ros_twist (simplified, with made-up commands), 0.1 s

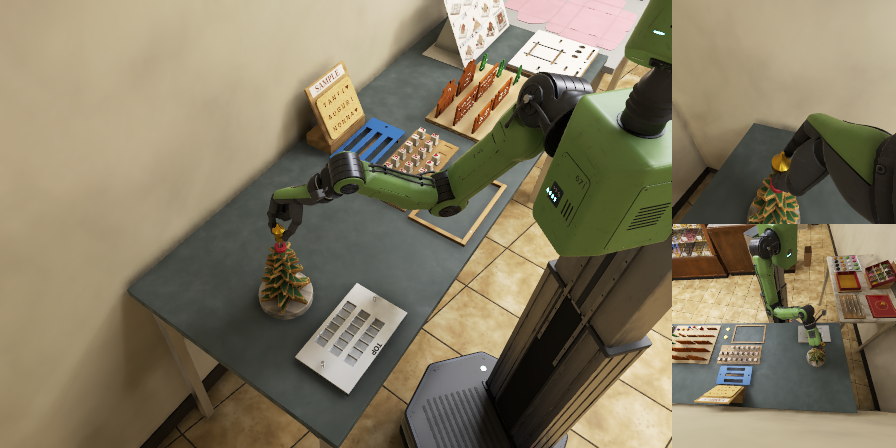R 582 -267 256, 36 28 -89, 61 -79 0, 9, tips 15 29 124, 16 62 126, 7 44 67, -10 42 59. Base. Camera 654 496 1159, -17 -63 -76, -97 25 1

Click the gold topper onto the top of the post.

twist: {linear: {x: 0.000, y: -0.001, z: -0.021}, angular: {x: 0.03, y: 0.00, z: 0.02}}
gripper: {position: 0.000}
thumb: {thumb_x: 0.000, thumb_y: 0.000, thumb_z: 0.000}
index: {index_x: 0.000, index_y: 0.000, index_z: 0.000}
middle: {middle_x: 0.000, middle_y: 0.000, middle_z: 0.000}
ring: {ring_x: 0.000, ring_y: 0.000, ring_z: 0.000}
cmd_vel: {linear: {x: 0.000, y: 0.000}, angular: {z: 0.00}}
